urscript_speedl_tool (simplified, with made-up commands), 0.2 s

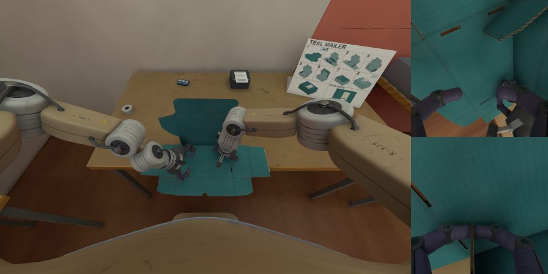R 85 634 335, 1 97 24, -89 -10 44, 0, tips 0 -18 125, 0 -2 127. L -56 554 257, 41 85 32, 24 -44 87, 44, tips 0 30 130, 0 -30 131. Base. Head 0 55. Camera 633, 0 82 57, 100 0 0

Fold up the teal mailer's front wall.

right: speedl(in_tool([0.000, 0.000, 0.000, 0.00, 0.00, 0.00]), a=5)
right: rq_move(255)
right: set_thumb([0.000, 0.000, 0.000])
right: set_index([0.000, 0.000, 0.000])
left: speedl(in_tool([-0.142, -0.226, 0.042, 0.25, -0.56, 0.45]), a=5)
left: rq_move(167)
left: set_thumb([0.000, 0.000, 0.000])
left: set_index([0.000, 0.000, 0.000])
set_base([0.000, 0.000, 0.00])
set_head([0.00, 0.00])
